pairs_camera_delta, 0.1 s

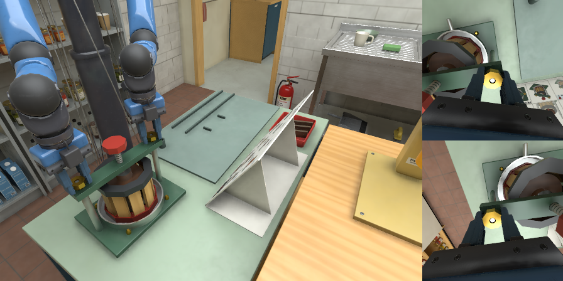R -309 98 569, 1 80 60, 56 -50 66, 32. L -175 -13 717, 1 80 60, 84 -33 43, 32. Base. Camera 1420, -1 -80 -60

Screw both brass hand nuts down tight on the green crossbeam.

R: position x=+0 y=-1 z=+0 rotation rx=+0.2 ry=+20.2 rz=+15.1 grip=-8 | L: position x=+0 y=+1 z=-1 rotation rx=-0.2 ry=+20.1 rz=+15.3 grip=-8 | base forward=+0 left=+0 turn_left=+0.0
